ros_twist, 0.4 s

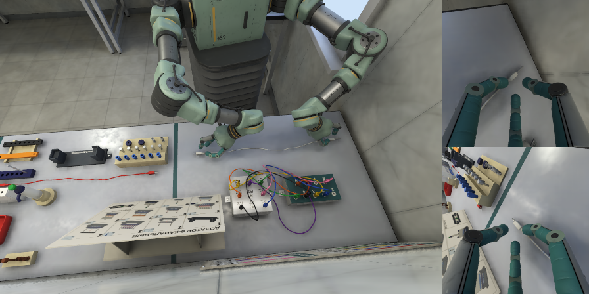R 433 -204 52, -13 -70 -70, 11 69 -71, 28, tips 0 -22 147, 19 11 147, -19 11 146. L 521 309 54, 10 70 -71, 11 70 71, 28, tips 0 22 147, 19 -11 146, -19 -11 146. Base. Camera 802 -242 777, -44 12 -89, 28 96 0

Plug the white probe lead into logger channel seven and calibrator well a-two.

right_twist: {linear: {x: 0.001, y: -0.005, z: -0.001}, angular: {x: 0.00, y: 0.00, z: 0.00}}
right_gripper: {position: 0.029}
right_thumb: {thumb_x: 0.000, thumb_y: 0.000, thumb_z: 0.000}
right_index: {index_x: 0.000, index_y: 0.000, index_z: 0.000}
right_middle: {middle_x: 0.000, middle_y: 0.000, middle_z: 0.000}
left_twist: {linear: {x: 0.000, y: -0.001, z: -0.002}, angular: {x: 0.00, y: 0.00, z: 0.00}}
left_gripper: {position: 0.029}
left_thumb: {thumb_x: 0.000, thumb_y: 0.000, thumb_z: 0.000}
left_index: {index_x: 0.000, index_y: 0.000, index_z: 0.000}
left_middle: {middle_x: 0.000, middle_y: 0.000, middle_z: 0.000}
cmd_vel: {linear: {x: 0.000, y: 0.000}, angular: {z: 0.000}}
